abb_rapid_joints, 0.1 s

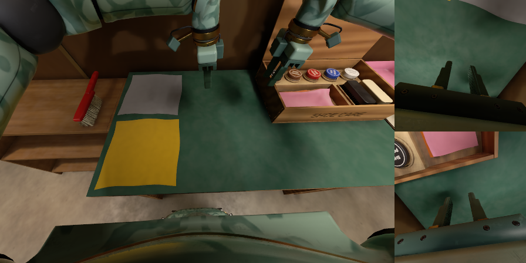R joints 114 50 -91 93 -116 110 -81, 570 -264 904, 0 10 -99, -100 2 1, 34. L joints 121 0 -104 67 -96 94 -56, 571 -54 903, -1 -10 -99, 100 -2 -1, 34. Torso joints 184. Base. Head -3 60. Camera 206 -4 1198, 50 -2 -87, -5 -100 0
T_ROB_R: MoveAbsJ [113.7,49.7,-91.5,92.9,-115.9,109.7,-80.7], vmax, fine, tool0;
T_ROB_R: g_MoveTo 34.2;
T_ROB_L: MoveAbsJ [120.8,0.1,-103.6,67.2,-96.3,94.2,-55.8], vmax, fine, tool0;
T_ROB_L: g_MoveTo 34.2;
Set_torso [183.7];
Set_base [0.0,0.0,0.0];
Set_head [-2.7,60.1];

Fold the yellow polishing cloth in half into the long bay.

T_ROB_R: MoveAbsJ [113.6,49.4,-91.3,93.6,-115.9,109.8,-79.7], vmax, fine, tool0;
T_ROB_L: MoveAbsJ [121.1,1.3,-103.5,69.0,-96.4,93.9,-55.1], vmax, fine, tool0;
Set_base [0.0,0.1,0.0];
Set_head [-2.7,60.0];
